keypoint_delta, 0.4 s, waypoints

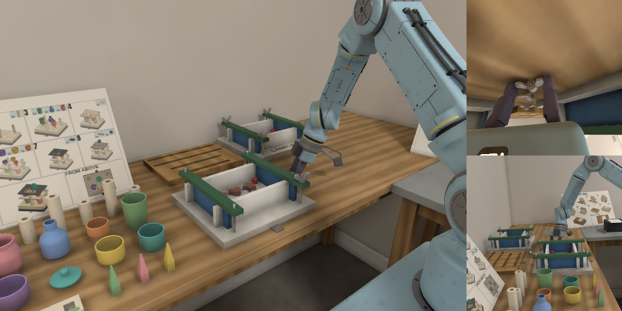R 186 435 883, -34 94 -1, 4 0 -100, 41. Camera 1251, 0 39 92, 100 1 0

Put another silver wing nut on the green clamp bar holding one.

R493478500506503489508504509
